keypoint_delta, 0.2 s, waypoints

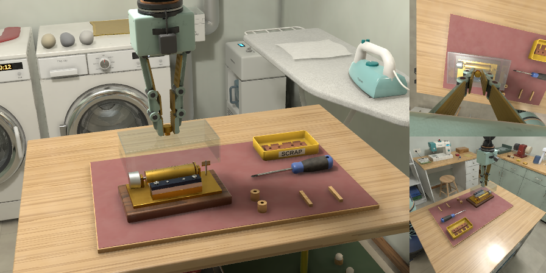R -97 465 1111, -1 100 2, 96 1 29, 21. Camera 652, -1 41 91, 100 3 0

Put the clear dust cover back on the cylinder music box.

R504507479514500499492499492
